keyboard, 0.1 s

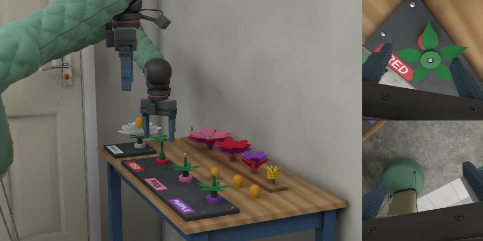R -122 203 1344, 0 100 0, 4 0 -100, 110. L -75 463 1886, 0 100 0, 85 0 -52, 84. Camera 565, 0 21 98, 100 1 0

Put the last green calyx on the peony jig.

L> f2 x8
